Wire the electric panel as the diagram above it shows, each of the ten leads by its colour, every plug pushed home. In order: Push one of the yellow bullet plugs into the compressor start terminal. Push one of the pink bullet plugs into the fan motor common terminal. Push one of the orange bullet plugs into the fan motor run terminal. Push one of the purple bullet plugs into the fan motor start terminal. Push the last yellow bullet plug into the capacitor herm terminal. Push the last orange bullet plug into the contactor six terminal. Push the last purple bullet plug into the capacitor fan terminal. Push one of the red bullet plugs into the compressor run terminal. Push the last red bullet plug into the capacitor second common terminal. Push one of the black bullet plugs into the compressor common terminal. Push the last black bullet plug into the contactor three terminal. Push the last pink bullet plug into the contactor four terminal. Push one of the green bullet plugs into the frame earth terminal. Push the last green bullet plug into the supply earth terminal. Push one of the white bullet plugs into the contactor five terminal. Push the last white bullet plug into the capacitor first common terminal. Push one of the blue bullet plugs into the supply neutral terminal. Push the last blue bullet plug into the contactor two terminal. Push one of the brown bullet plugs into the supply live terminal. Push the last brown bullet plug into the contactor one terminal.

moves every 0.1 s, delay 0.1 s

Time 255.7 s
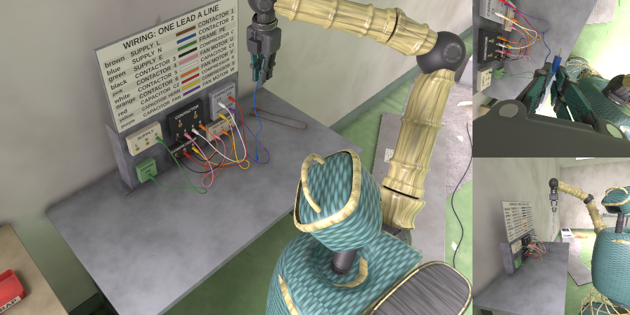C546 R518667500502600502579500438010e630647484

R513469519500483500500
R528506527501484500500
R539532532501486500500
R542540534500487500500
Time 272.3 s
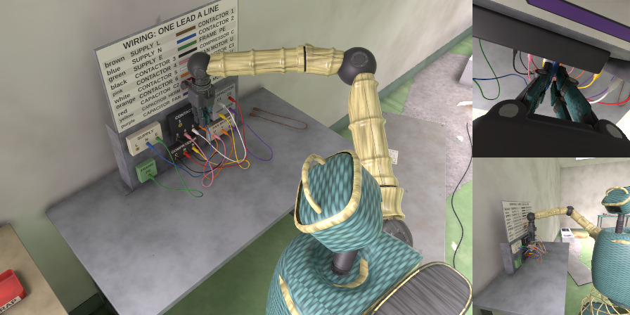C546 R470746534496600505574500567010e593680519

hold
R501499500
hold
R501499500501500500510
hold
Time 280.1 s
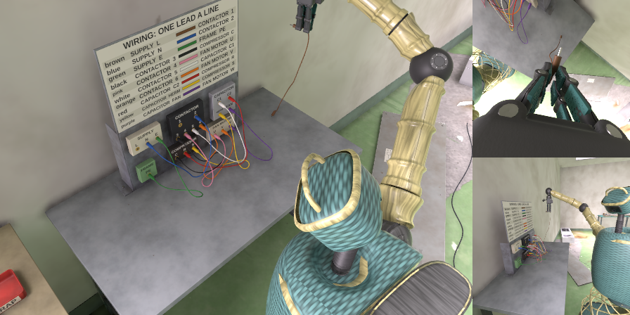C546 R561672577497600502553500585010e641668503

R496452463500503500500e492462467
R482465450500503499500
R470482445500503499500
R463497446500503500500
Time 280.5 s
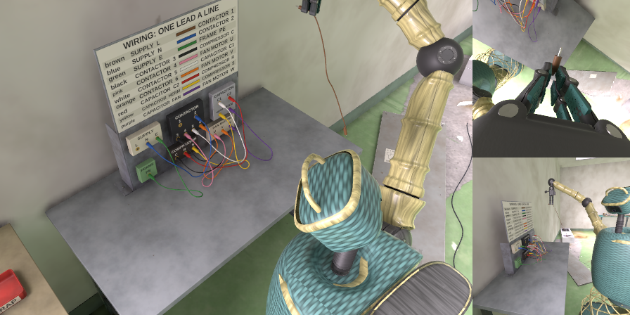C546 R557653560498600502557499582010e638655490

R461507448499503500500e499490489
R460510447499503500500e497492492
R458513448499502501500e495491491
R458517448499502501500e493495496
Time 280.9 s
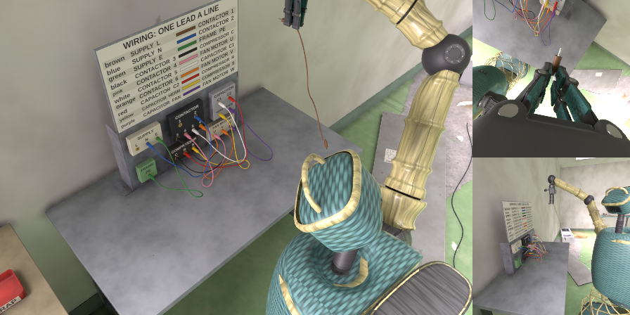C546 R540656537498600503561499580010e637650485

R460521449499502501500e492496498
R461526451499502501500e491494496
R463530452499502501500e490493495
R464534453499502501500e489493495
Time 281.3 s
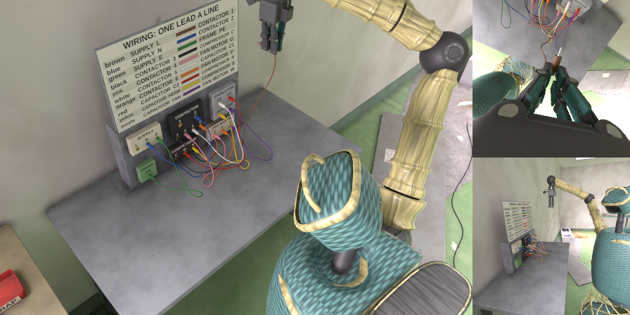C546 R523666516498600503563499578010e633647483

R464538456499503501500e485493496
R463540460499503501500e481493497
R461541463499502500500e476497503
R459541467499502501500e471504515
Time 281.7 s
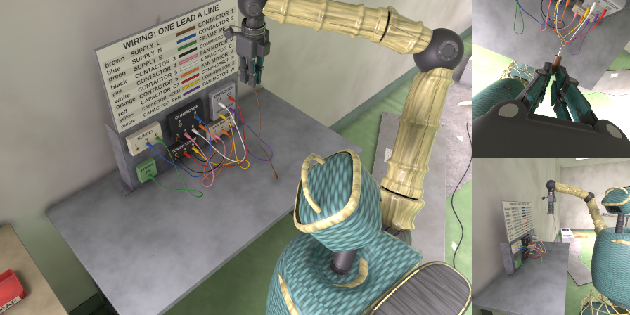C546 R507683498498600503566499575010e624644481

R458543473499502501500e467505515
R457543478499502501500e462501508
R455541480500502501500e458499503
R452541483500502501500e454499502
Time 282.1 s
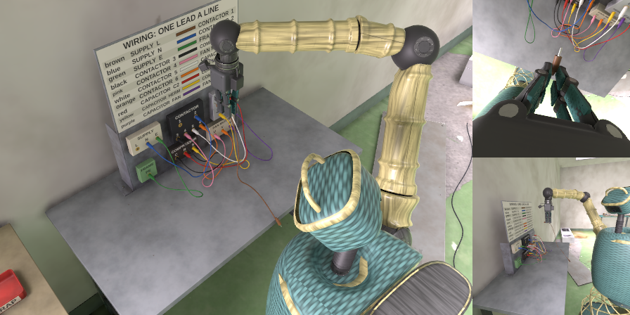C546 R489701487499600502569499573010e608644485

R451542486500502501500e451502502
R451542488499502501500e450504502
R452542488499502501500e450506501
R452541488500502501500e449508500
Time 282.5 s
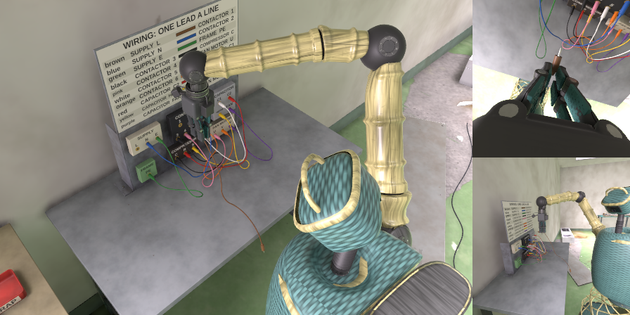C546 R466720481499600502571499570010e586645485

R452542488500502501500e448508495
R451542488500503501500e447508490
R453538494
R456533503500501502500
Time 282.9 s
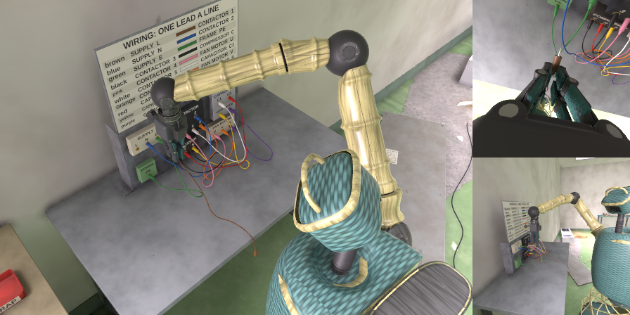C546 R448736477500600502574499568010e562649482

R464526513500501502500
R473517518
R483509514
Re495507505
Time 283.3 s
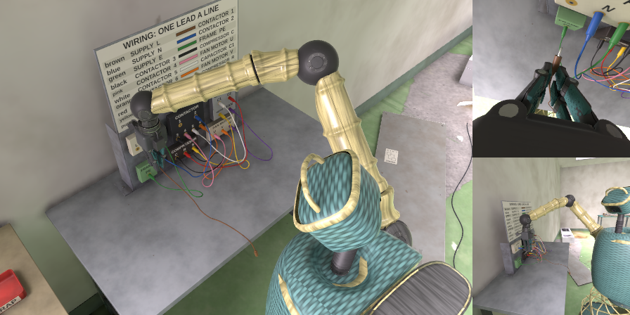C546 R434745483499600502574500567010e551655484

R498501501
hold
hold
R500500500
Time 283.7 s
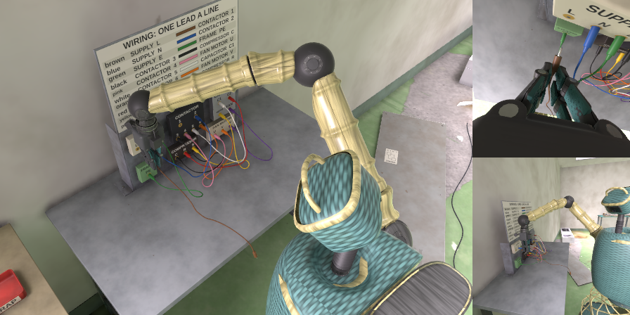C546 R433746483498600502574500567010e551656484

R501500501
hold
R495500505501500501500
R488500509502500502500
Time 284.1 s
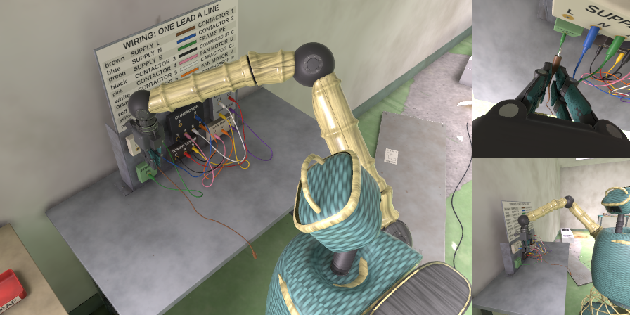C546 R433746484498600502574500567010e551656484

R487501510
R490501508
R494500507
R495500507
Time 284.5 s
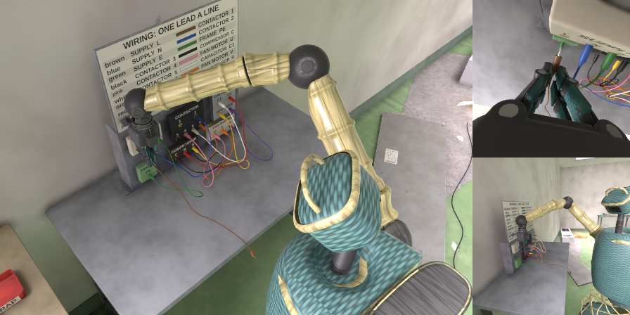C546 R429746488496600504574500567010e547658484

R494500506
R493500506
R495500504
R498499503501500501500
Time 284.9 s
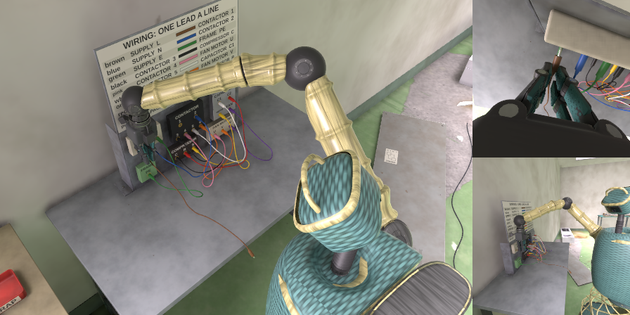C546 R426746490497600503574500567010e545660485

R500499502
hold
hold
hold
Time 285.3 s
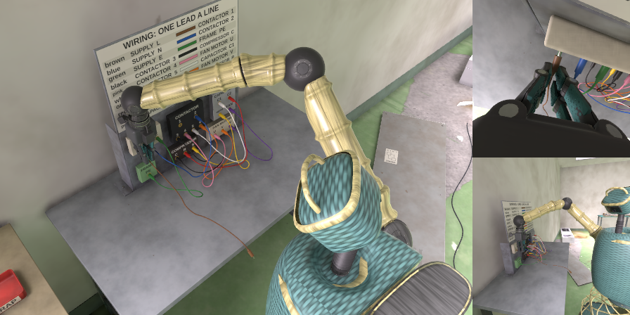C546 R426746490496600504574500568010e545660485

R497498504502501501500e500501501
R495497507
R493497509502500502500
R493498510
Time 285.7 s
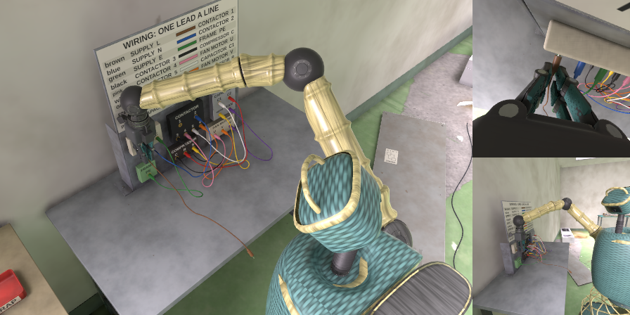C546 R425746491496600504574500567010e545661486

R494499508
hold
hold
hold
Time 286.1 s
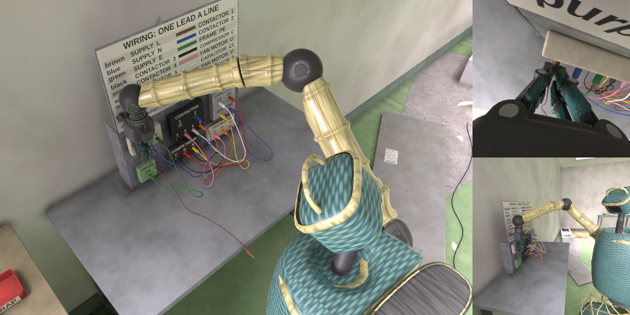C546 R424746492496600504574500568010e544661486

R499499503
R501499500
R502499500
R502499500
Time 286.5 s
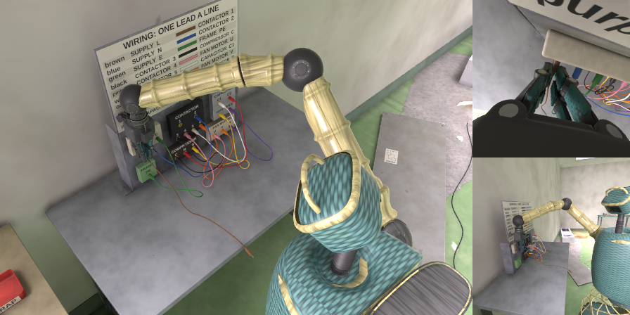C546 R424746492495600505574500568010e545660485

hold
R501499499
R501499499500501500510
hold
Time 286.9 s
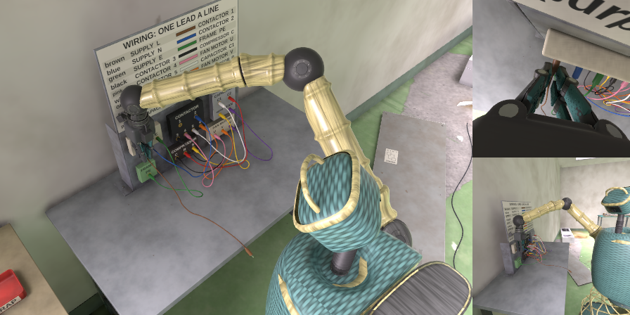C546 R424746492494600506574500568010e545660485

hold
hold
R500498499
R503488497
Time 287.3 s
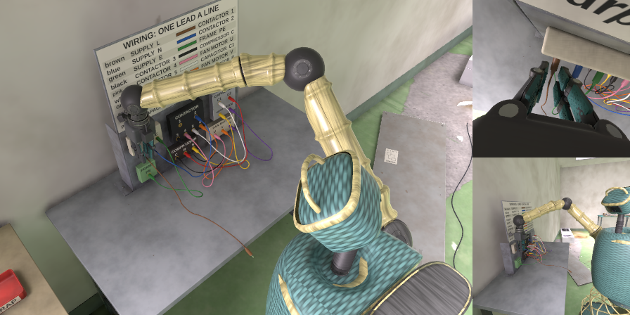C546 R425746492494600506574500567020e545660485

R508479492
R520479479e519483493
R532487466500499500519e528478492
R541498462500498499500e534478494
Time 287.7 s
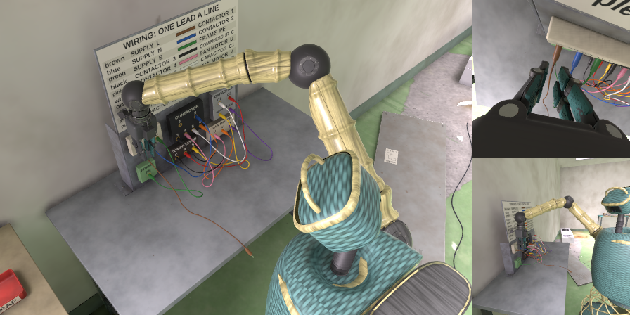C546 R431739486494600506574500567021e553653482

R546509463499497499500e535482497
R548521469499495498500e534488502
R549528474498494498500e531493506
R549531475498494498500e529496508
